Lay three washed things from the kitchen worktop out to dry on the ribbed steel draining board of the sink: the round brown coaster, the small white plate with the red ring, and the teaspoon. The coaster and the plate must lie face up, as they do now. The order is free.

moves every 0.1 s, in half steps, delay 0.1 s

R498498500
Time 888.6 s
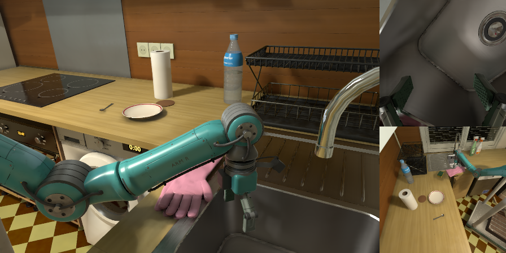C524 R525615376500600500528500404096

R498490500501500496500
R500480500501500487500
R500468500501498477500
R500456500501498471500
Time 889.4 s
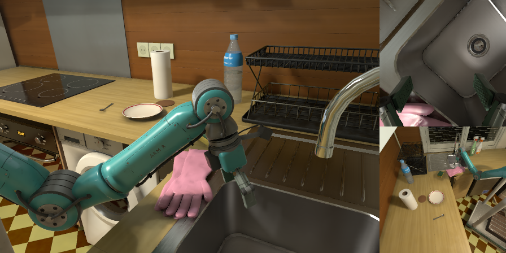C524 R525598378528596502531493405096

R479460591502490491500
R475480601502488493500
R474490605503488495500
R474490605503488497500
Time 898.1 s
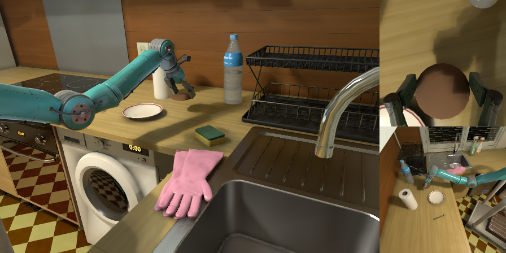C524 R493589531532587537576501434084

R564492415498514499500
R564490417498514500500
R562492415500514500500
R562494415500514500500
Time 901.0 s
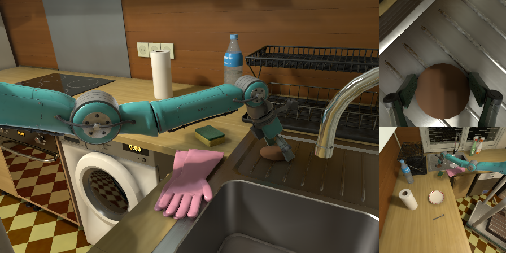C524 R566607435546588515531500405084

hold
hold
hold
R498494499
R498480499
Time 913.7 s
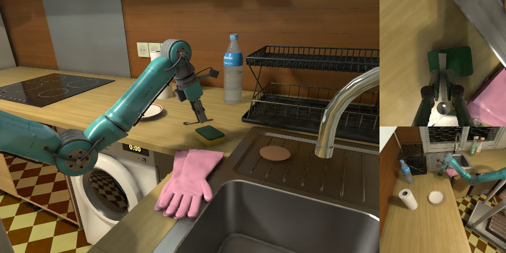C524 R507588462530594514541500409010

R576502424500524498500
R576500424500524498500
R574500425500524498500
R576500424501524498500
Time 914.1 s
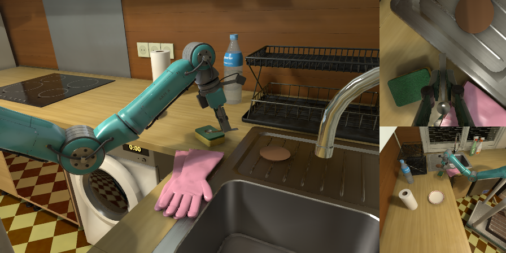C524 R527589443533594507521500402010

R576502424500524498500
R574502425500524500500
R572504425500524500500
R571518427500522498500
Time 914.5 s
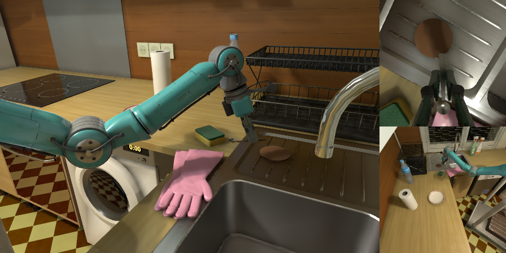C524 R544590426533594501502500400010

R563534437500520498500
R543546457500514498500
R523548478501506498500
R508540492501502498500
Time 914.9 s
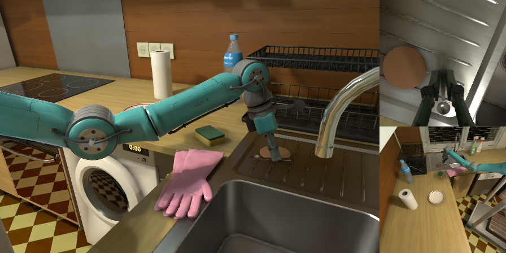C524 R556597414533594496490500401010

R501526498
R498512500
hold
R498498500
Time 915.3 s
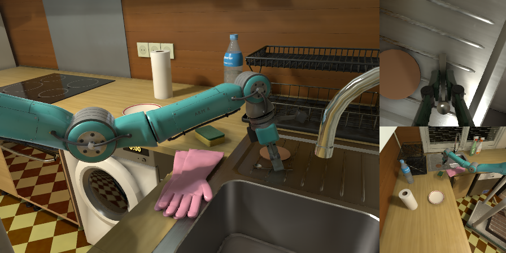C524 R558604413534594496489500401010

hold
R498496499500502500514
hold
hold
hold
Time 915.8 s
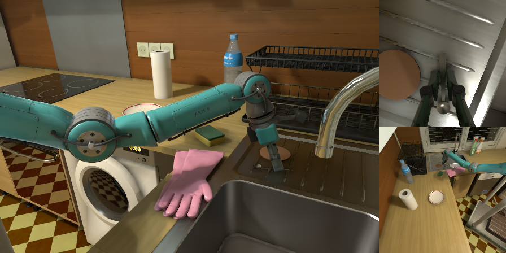C524 R558604413534594496488500401018

hold
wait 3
R496478501
R491456506501500498500
R474442521504502493500
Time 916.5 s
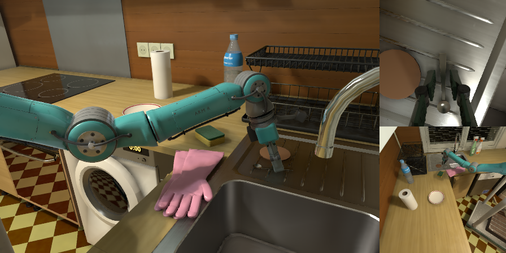C524 R557603413534594496488500401024

R455442535506504490500
R436458552508506490500
R425476563512506489500
R419486567514506488500
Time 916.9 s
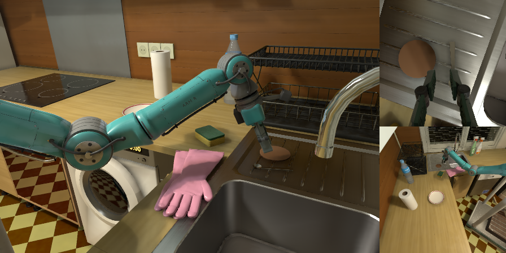C524 R548591421540591500485506401024

R417488567514506488500
R418490569516504490500
R417492567518504489500
R415494566519504491500
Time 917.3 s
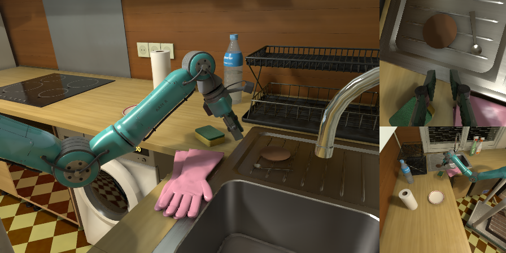C524 R531589436549587508483518403024

R415494564519504493500
R414496562521504493500
R412498560521502493500
R411498558521502495500
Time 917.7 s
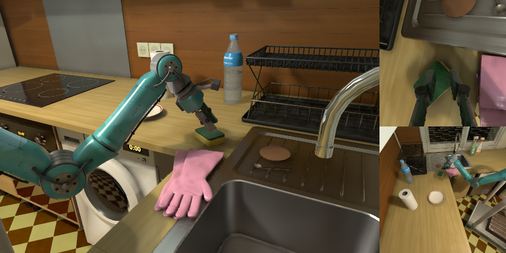C524 R512588451555581518481534408024

R411498558524502496500
R411500556524500498500
R408502555524500498500
R408504555525500500500
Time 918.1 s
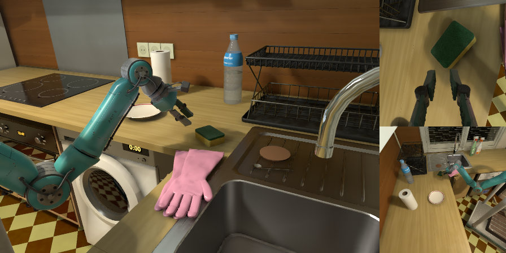C524 R492588464558575531482550415024

R410504553525500502500
R409504551525500502500
R407504551526498504500
R407504551526496506500
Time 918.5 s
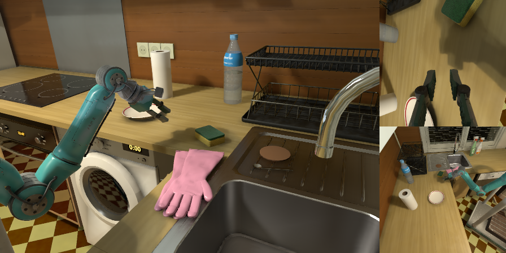C524 R472589476558568545481565426024

R407504551526496506500
R407506551527496508500
R407506549527496510500
R408506547525496510500
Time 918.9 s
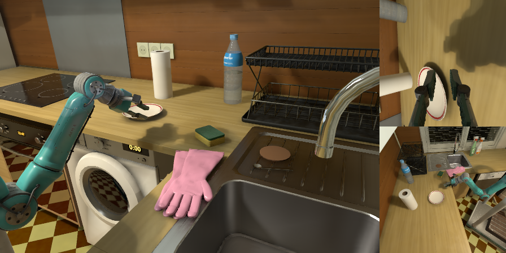C524 R451591488554560559479577440024

R414506543523494511500
R430504535521494509500
R450502524514496507500
R474500510507498504500
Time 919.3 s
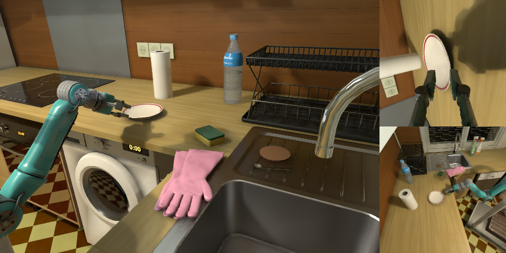C524 R433593498547553571474585454024

R490498502
hold
hold
R503514503
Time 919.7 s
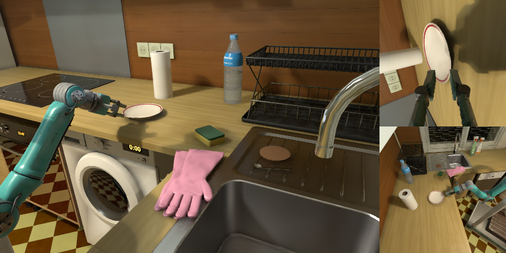C524 R430593500546551572473586456024

R509530510
R512534518
R513530521
R513518521
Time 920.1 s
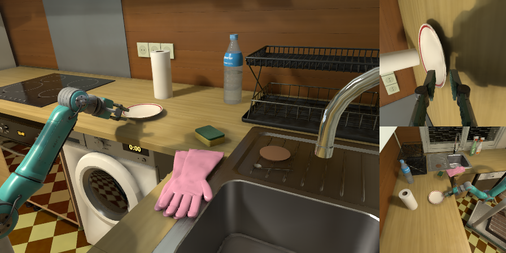C524 R432599502546552572473586456024

R511506518
R510500516
R508500515
R504498509
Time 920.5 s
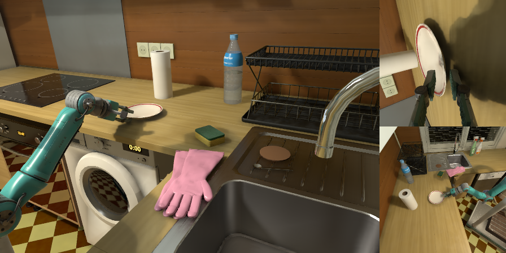C524 R435602507546551573473586456024

hold
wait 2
R500498498500500500476
hold
hold
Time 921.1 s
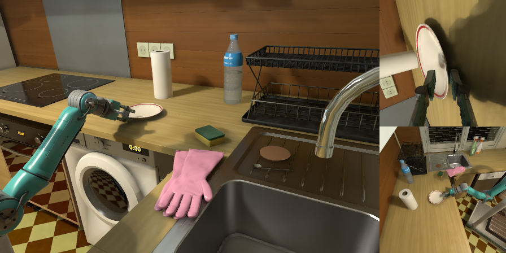C524 R435602508546552572473586456024

hold
hold
R498496499
hold
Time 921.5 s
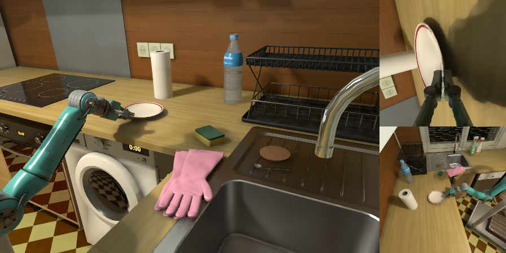C524 R435602508546552572472585456002

hold
R500484498
R501466496
R504454493
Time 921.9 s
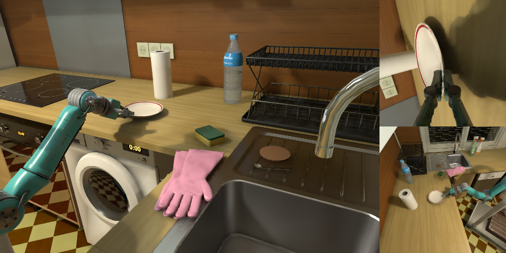C524 R436600508545552572472585456002

R510450491
R509460494
R503482495
hold
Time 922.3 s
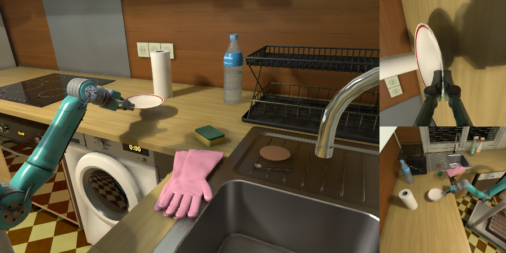C524 R437592507545552572472585456002

R500496498
hold
R506488492
R521474483503502497500
R542466471503506497500
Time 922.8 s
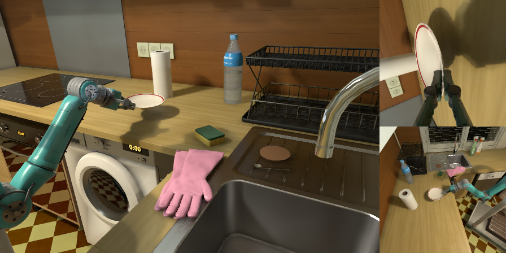C524 R438591506545552572472585456002

R564468458502510500500
R580478448502512500500
R589488444502514500500
R591494443501516498500
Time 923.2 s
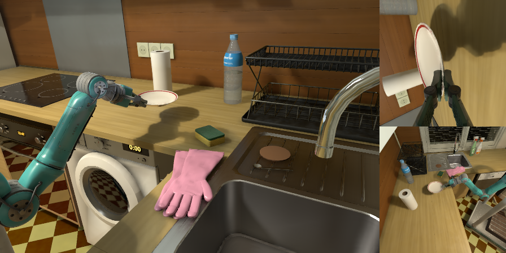C524 R454586496551551569469586459002

R591496443501516498500
R592496445501516498500
R592494445501516498500
R589494444500516500500
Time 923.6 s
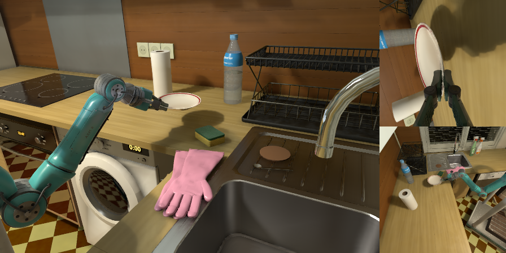C524 R475585484559551563465586463002

R589496442500516500500
R589496442501516498500
R588498440501516498500
R588496440501516498500
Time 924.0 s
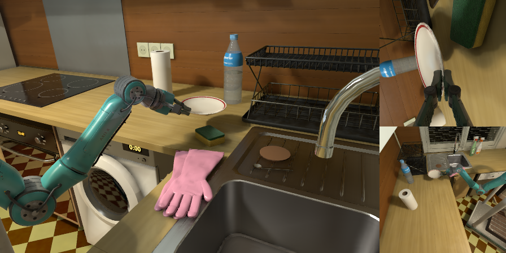C524 R496585471566551555461586468002

R586496438501516498500
R585498436501516498500
R583500435501516498500
R583498435501516498500
